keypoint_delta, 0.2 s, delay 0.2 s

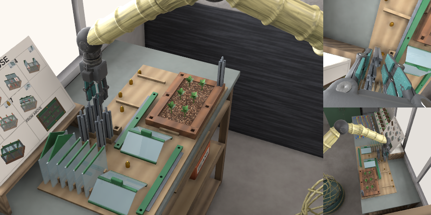R -239 1023 1268, 0 100 0, 90 0 -43, 36. Camera 1188, 0 65 76, 100 1 0

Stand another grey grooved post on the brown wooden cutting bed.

R500527500500500500500500500
